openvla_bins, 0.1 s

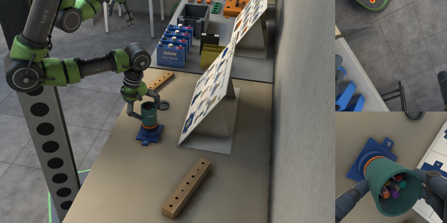R -71 -3 1328, 37 59 72, 80 -59 7, 57, tips 0 -38 145, 12 36 147, -12 36 147. L -227 -446 1740, 0 77 64, -73 -43 53, 126, tips 0 75 145, 12 -74 147, -12 -74 147. Base. Camera 1802, 0 -77 -64

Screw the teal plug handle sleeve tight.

128 128 128 128 160 154 85 128 128 128 128 128 128 128 128 128 128 128 128 128 128 128 255 128 128 128 128 128 128 128 128 128 128 128 128
